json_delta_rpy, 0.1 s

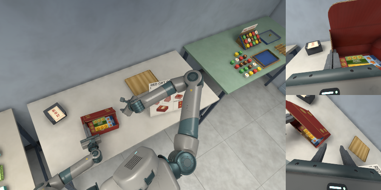R 590 -170 253, 54 7 -84, 55 -78 29, 57. L 613 114 104, 98 2 -21, 3 -100 2, 2. Base. Camera -33 137 1438, 46 -32 -83, -41 -90 12

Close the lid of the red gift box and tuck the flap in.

{"right": {"position": {"x": 3.3, "y": 10.2, "z": 4.3}, "rotation": {"roll": -2.1, "pitch": 0.7, "yaw": 3.6}}, "left": {"grip": 0.00}}
